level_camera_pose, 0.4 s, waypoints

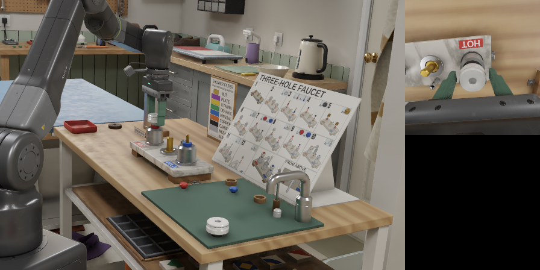R -116 380 1641, 0 100 0, -49 0 87, 60. Base. Camera 495, 1 25 97, 100 -6 0
R471595660500600500451500587060 B500500500

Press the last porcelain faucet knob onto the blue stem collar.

R471592660500600500451500587060
